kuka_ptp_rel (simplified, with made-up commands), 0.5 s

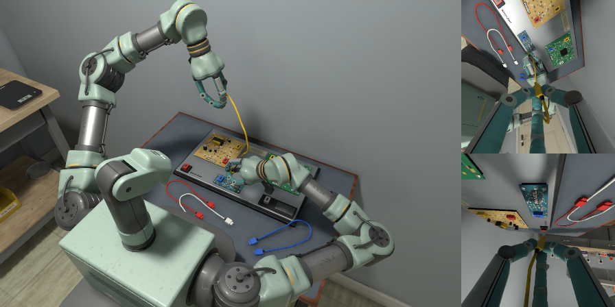R joints 78 43 -71 125 -109 60 98, 441 1 975, 16 78 -60, -87 40 30, 8, tips 0 -10 149, 6 11 146, -6 11 146. L joints 127 25 -84 77 -90 119 24, 461 53 1229, 1 -37 -93, 100 1 1, 5, tips 0 14 148, 5 -6 147, -7 -6 147. Torso joints 278. Base. Camera -172 -312 1744, 63 33 -71, 47 -88 1

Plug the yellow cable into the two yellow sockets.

R: GRIP(28.6)
R: SET_thumb({thumb_x 0.0, thumb_y 11.2, thumb_z -18.6})
R: SET_index({index_x -7.4, index_y -16.3, index_z -10.9})
R: SET_middle({middle_x 6.8, middle_y -17.2, middle_z -11.2})
L: GRIP(27.7)
